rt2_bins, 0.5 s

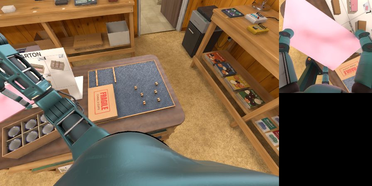R 452 425 253, 10 25 -96, 50 -85 -17, 148, tips 0 -91 149, 75 43 150, -73 42 151. Base. Camera 99 -16 656, 54 -13 -83, -23 -97 0

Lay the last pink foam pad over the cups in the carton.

0 91 126 61 91 160 93 9 128 128 128 128 128 128 128 128 128 128 128 128
